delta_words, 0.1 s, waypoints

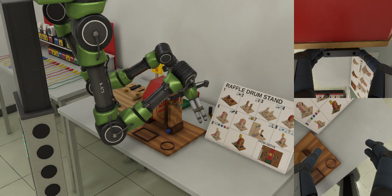R 199 662 1250, 36 93 4, 12 -1 -99, 101, tips 0 -60 145, 12 58 147, -12 58 147. L 119 679 1477, 1 100 0, 80 -1 61, 75, tips 0 46 146, 12 -40 147, -12 -52 146. Base. Camera 905, -1 43 90, 100 3 0

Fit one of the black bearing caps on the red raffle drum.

R right 0 tipaway 0 open 1t500500500i500500500m500500500 L left 2 down 10 away 2 close 16t500494500i500500500m500511500 B500500500
